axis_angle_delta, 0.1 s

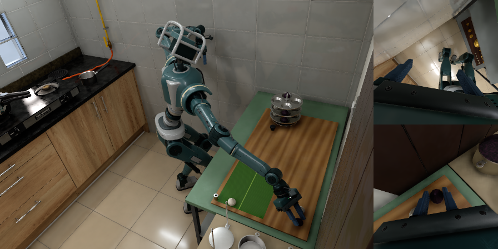R 253 -924 45, 24 -67 -71, -94 -34 0, 33. L 251 299 267, 0 0 -100, 0 -100 0, 110. Base. Camera -265 -1489 1143, 15 78 -61, 95 -27 -12

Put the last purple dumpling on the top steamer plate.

right position: 0.8 2.0 2.9; rotation: 0.00 -0.03 1.00 2.8; gripper: 3.2
left position: 0.0 0.0 0.0
base: 0.0 0.0 0.0
